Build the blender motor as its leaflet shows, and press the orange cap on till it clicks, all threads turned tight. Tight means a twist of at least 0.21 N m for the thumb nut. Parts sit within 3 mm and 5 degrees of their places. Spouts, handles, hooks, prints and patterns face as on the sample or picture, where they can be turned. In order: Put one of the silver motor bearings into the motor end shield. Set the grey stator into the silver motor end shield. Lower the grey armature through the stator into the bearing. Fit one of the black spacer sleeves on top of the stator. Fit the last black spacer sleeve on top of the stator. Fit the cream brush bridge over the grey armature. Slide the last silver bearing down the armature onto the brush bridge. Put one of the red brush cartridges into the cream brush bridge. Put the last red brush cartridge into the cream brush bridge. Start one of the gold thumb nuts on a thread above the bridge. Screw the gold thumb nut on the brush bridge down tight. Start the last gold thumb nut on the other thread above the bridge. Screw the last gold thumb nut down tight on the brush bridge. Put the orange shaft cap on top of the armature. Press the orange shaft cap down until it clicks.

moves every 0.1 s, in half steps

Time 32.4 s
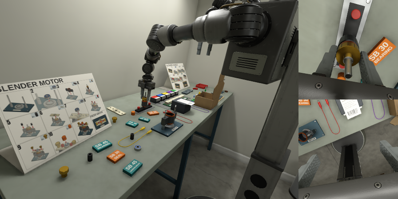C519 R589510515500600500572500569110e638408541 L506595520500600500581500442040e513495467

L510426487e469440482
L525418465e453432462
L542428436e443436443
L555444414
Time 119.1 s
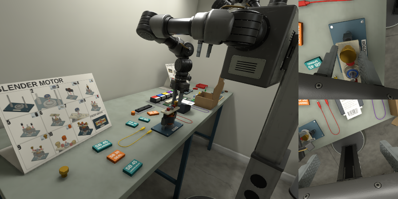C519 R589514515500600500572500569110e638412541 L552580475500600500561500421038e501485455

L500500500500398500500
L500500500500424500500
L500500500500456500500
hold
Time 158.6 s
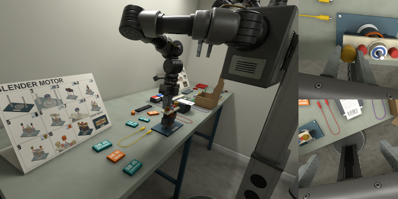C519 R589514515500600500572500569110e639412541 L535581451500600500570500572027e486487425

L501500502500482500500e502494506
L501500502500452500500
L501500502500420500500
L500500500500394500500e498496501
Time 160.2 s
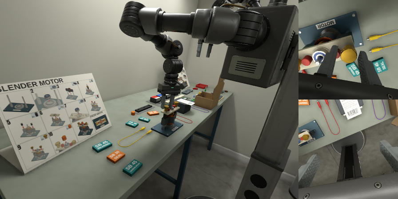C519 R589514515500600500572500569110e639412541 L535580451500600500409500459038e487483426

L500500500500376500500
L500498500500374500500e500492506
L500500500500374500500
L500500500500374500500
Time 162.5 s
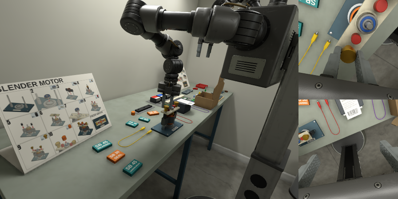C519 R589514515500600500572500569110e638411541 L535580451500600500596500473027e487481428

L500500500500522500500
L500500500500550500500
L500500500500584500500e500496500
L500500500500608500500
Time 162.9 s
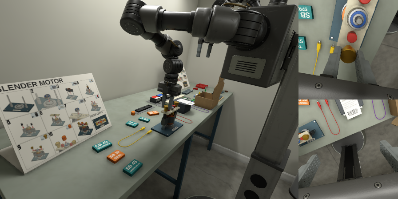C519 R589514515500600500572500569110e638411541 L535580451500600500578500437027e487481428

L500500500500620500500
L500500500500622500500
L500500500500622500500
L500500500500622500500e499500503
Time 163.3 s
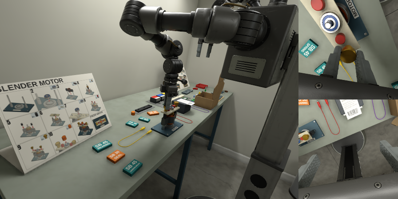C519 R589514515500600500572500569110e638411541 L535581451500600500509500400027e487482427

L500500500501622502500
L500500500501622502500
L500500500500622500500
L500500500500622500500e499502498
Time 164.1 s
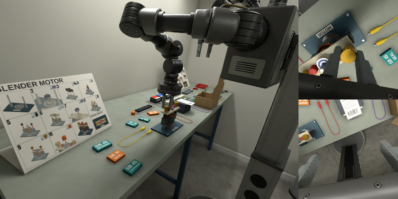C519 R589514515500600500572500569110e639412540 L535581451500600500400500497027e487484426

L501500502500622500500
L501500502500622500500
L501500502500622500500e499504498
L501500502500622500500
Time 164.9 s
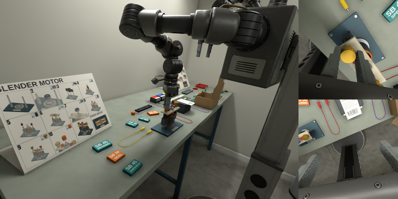C519 R589514515500600500572500569110e639411540 L535581451500600500502500600027e487485426

Re497500503 L503500501502622499500
L503500501500610500500
L503500501500588500500
L502500499500556500500
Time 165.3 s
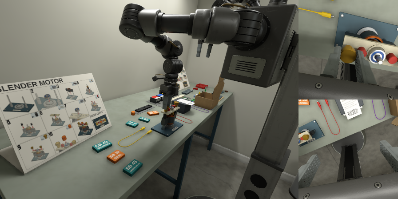C519 R589514515500600500572500569110e638411541 L535581451500600500563500577027e487485426

L502500499500528500500
L502500499500510500500
hold
hold
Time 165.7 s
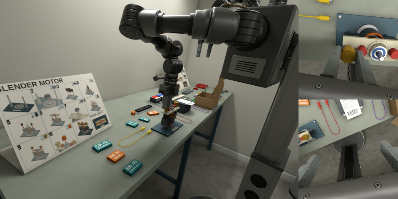C519 R589514515500600500572500569110e638411541 L535581451500600500569500572027e486486426

L502500499500492500511
L502500499500482500500
L502500499500452500500
L500500500500422500500
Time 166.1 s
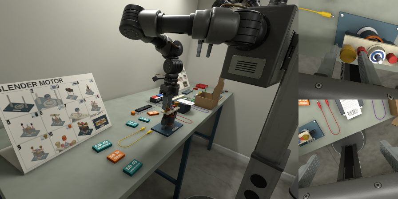C519 R589514515500600500572500569110e638411541 L535581451500600500553500585038e487486426

L500500500500396500500e501496502
L500500500500384500500
L500500500500376500500
L500500500500374500500e499492503
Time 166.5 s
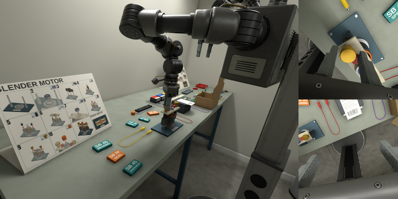C519 R589514515500600500572500569110e638411541 L535581451500600500479500598038e487486426

L500500500500374500500
L500498500500374500500
L500498500500376500500
L500500500500374500500e501492504
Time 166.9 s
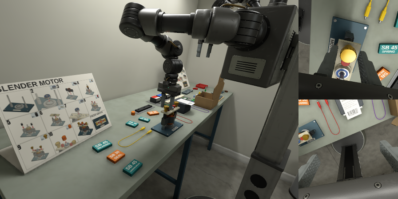C519 R589514515500600500572500569110e639412541 L535581451500600500413500550038e487485426

L500500500500374500500
L501500502500374500500
L500500500500374500500
L500500500500376500500
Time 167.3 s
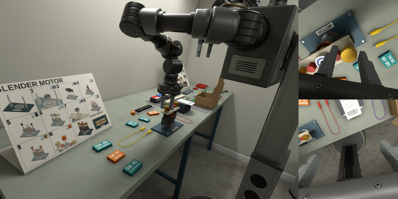C519 R589514515500600500572500569110e638412541 L535581451500600500405500468038e487484426

L500500500500374500500e500494504
L502500499500376500500
L500500500500374500500
L500500500500374500500e500492506
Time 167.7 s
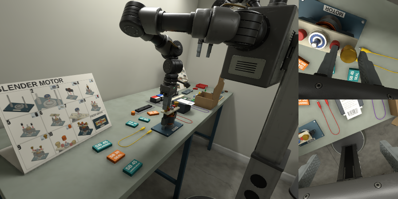C519 R589514515500600500572500569110e638412541 L535581451500600500460500408038e487483427

L500500500500374500500
L500498500500374500500
L500500500500374500500
L500500500500374500500
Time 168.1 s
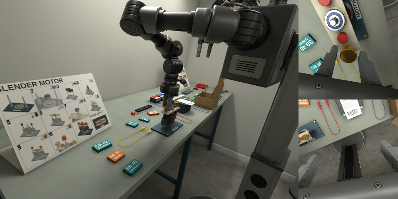C519 R589514515500600500572500569110e638411541 L535581451500600500542501409038e487482427

L500500500499376498500e500494506
L500498500499378498500
L500498500500396500500
L502500499500424500500
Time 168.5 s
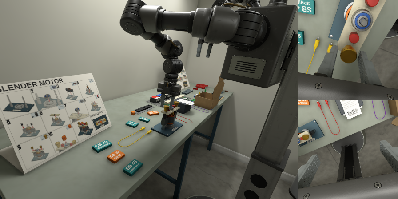C519 R589514515500600500572500569110e639412541 L535581451500600500592500461038e487481428

L502500499500458500500
L500500500500482500500
L500500500
hold
hold
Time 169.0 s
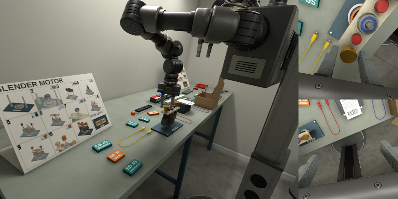C519 R589514515500600500572500569110e639412541 L535581451500600500597500474038e487481428

L502500499500502500462
hold
hold
hold
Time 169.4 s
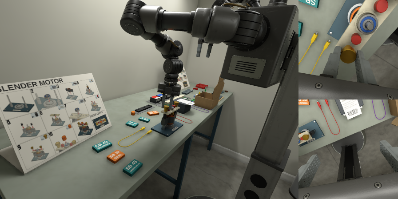C519 R589514515500600500572500569110e639412541 L535581451500600500596500473027e487481428

L500500500500508500500
L500500500500522500500
L500500500500550500500
L500500500500584500500e500498500
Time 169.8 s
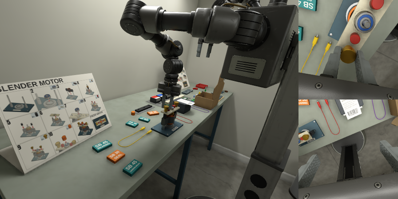C519 R589514515500600500572500569110e639412541 L535581451500600500593500464027e487482428

L500500500500610500500
L500500500500618500500
L500500500500620500500
L500500500500622500500e498502501
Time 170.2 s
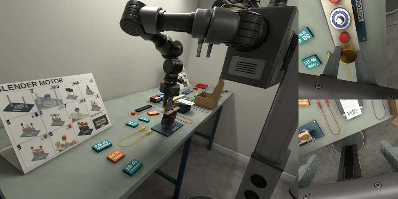C519 R589514515500600500572500569110e639412541 L535581451500600500547500412027e487482427

L500500500500622500500
L500500500500622500500
L500500500501622502500
L500500500501620502500e501500502
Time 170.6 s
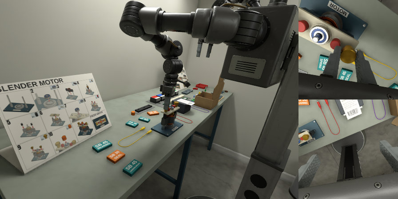C519 R589514515500600500572500569110e638412541 L535581451500600500468500405027e487483427

L498500501501622502500
L501500502500622500500
L501500502500622500500
L501500502500620500500e499500503
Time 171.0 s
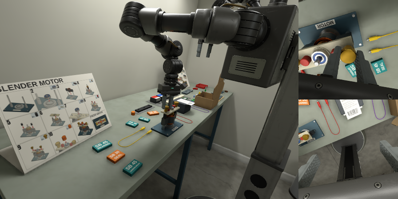C519 R589514515500600500572500569110e638412541 L535581451500600500406500467027e487484426

L501500502501622502500
L501500502501622502500
L501500502500622500500
Re500498500 L501500502500622500500e500502500
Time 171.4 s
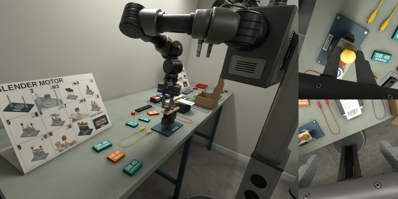C519 R589514515500600500572500569110e639412541 L535581451500600500411500546027e487485426

L501500502500622500500
L501500502500622500500
L503500501500620500500
L503500501500620500500e501502502
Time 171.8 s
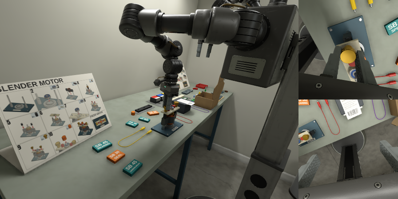C519 R589514515500600500572500569110e638411541 L535581451500600500462500592027e487485426

L503500501500622500500
L503500501500622500500
L503500501500610500500
L503500501502590499500e501500497
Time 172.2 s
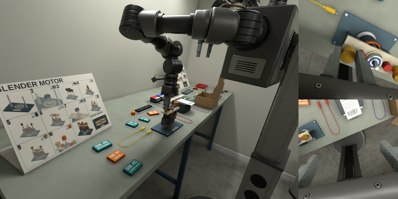C519 R589514515500600500572500569110e638411541 L535581451500600500548500588027e486486426

L502500499502558499500
L502500499500528500500
hold
hold
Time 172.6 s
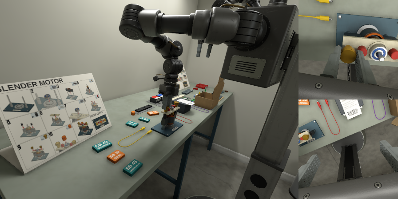C519 R589514515500600500572500569110e639411541 L535581451500600500569500572027e487486426

L502500499500494500511
L502500499500482500500
L502500499500452500500
L500500500500420500500
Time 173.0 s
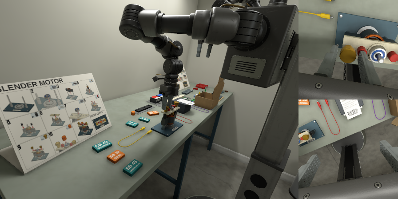C519 R589514515500600500572500569110e639411541 L535581451500600500559500580038e487486426

L500500500500394500500
L500500500500382500500e499494503
L500500500500378500500
L500500500500376500500
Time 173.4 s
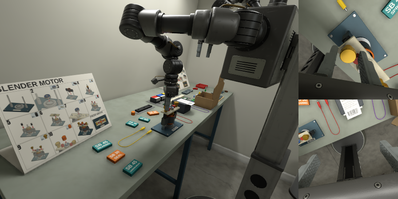C519 R589514515500600500572500569110e639412541 L535581451500600500489500599038e487485426

L500498500500374500500e498492501
L500498500500376500500
L500500500500376500500
L500502500500374500500
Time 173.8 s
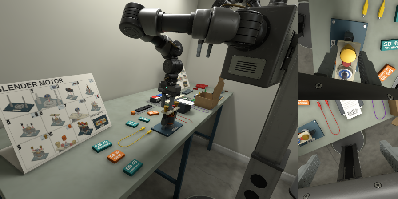C519 R589514515500600500572500569110e639411541 L535581451500600500419500559038e487485426

L500500500500374500500e503494503
L500498500500374500500
L500498500500376500500
L502502499500374500500
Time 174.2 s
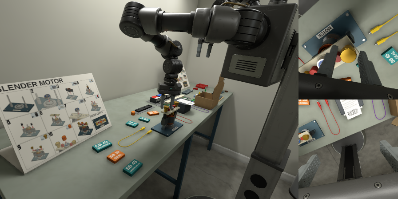C519 R589514515500600500572500569110e638411541 L535581451500600500402500479038e487484426

Re502500499 L500500500500374500500e503494507
L500500500500374500500
L500498500500374500500
L502500499500374500500
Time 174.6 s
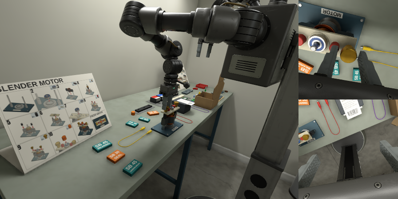C519 R589514515500600500572500569110e638411541 L535581451500600500450501413038e487483427

L500500500500374500500e500494506
L500500500500374500500
L500500500500376500500
L501498502500374500500
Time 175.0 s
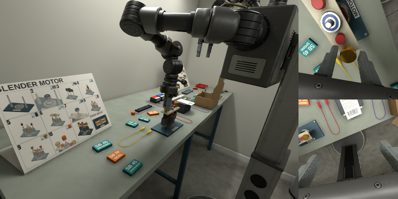C519 R589514515500600500572500569110e638411541 L535581451500600501531501405038e487483427

L500500500499374498500e500492506
L500500500499378498500
L500500500500398500500
L502500499500424500500
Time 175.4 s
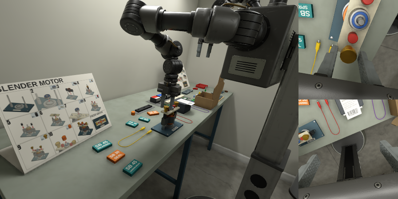C519 R589514515500600500572500569110e639411541 L535581451500600500589500455038e487481428

L502500499500456500500
hold
hold
hold
L500500500500500500462
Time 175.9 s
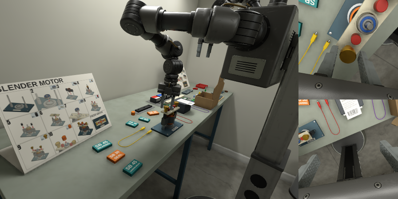C519 R589514515500600500572500569110e639411541 L535581451500600500596500473038e487482428

hold
hold
hold
hold
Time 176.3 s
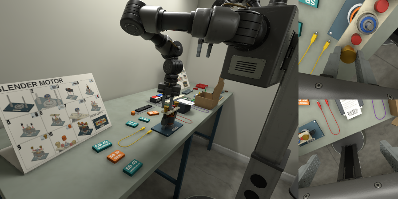C519 R589514515500600500572500569110e639411541 L535581451500600500596500473027e487482428

hold
L500498500500508500500
L500498500500522500500
L500500500500552500500
L500500500500586500500
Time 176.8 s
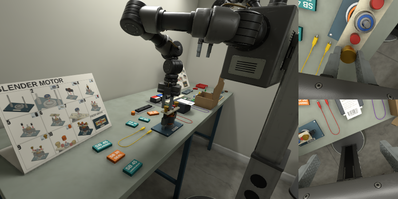C519 R589514515500600500572500569110e639411541 L535581451500600500591500459027e487482428

L500500500500610500500e499498503
L500500500500618500500
L500500500500620500500
L500500500500622500500
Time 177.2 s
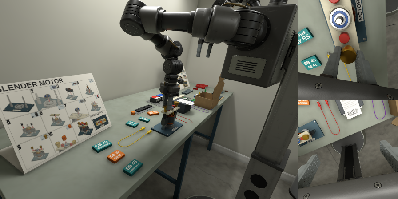C519 R589514515500600500572500569110e638411541 L535581451500600500547500412027e487482427

L500500500501622502500
L500500500501622502500e499502503
L500500500501622502500
L500500500500620500500
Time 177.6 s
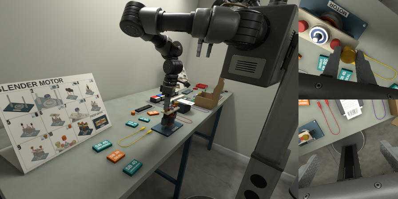C519 R589514515500600500572500569110e638411541 L535581451500600500459500409027e487483427

L501500502500622500500
L501500502500620500500e498502501
L501500502500620500500
L501500502500622500500
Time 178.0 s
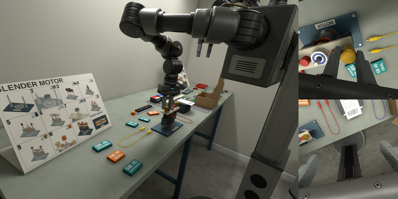C519 R589514515500600500572500569110e638411541 L535581451500600500406500466027e487484427

L501500502500622500500e500500500
L501500502500622500500
L501500502500622500500
L501500502500620500500
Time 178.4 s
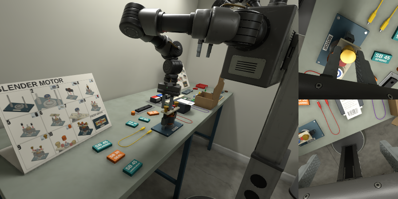C519 R589514515500600500572500569110e638411541 L535581451500600500407500536027e487485426

L501500502500620500500e500502500
L501500502500622500500
L503500501500622500500
L503500501502622499500
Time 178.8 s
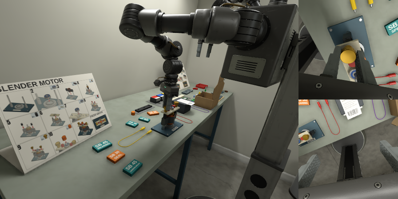C519 R589514515500600500572500569110e638411541 L535581451500600500462500592027e487486426

L503500501502622499500e501500497
L503500501500622500500
L503500501500610500500
L503500501500588500500
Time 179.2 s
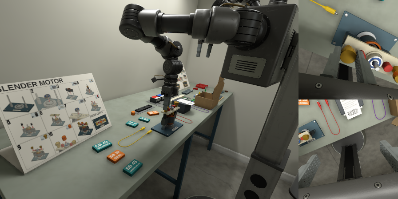C519 R589514515500600500572500569110e638411541 L535581451500600500548500588027e487486426

L503500501500558500500
L502500499500528500500
hold
hold
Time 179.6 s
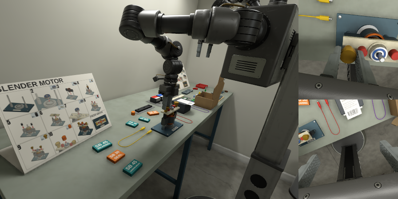C519 R589514515500600500572500569110e638411541 L535581451500600500569500573027e487486426

hold
L502500499500494500511
L502500499500482500500
L502500499500452500500
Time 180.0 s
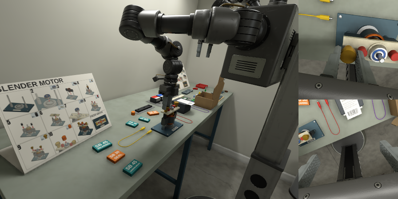C519 R589514515500600500572500569110e638411541 L535581451500600500567500574027e487486426

L502500499500422500500e501496504
L500498500500396500500
L500498500500382500500
L500498500500376500500e501494502
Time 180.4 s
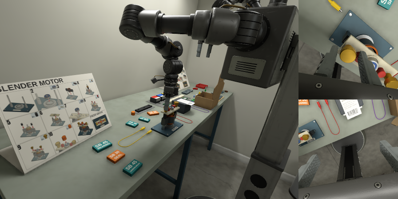C519 R589514515500600500572500569110e639412540 L535581451500600500509500600038e487486426

L500500500500374500500
L500500500500376500500
L500500500500374500500e498496501
L500500500500374500500
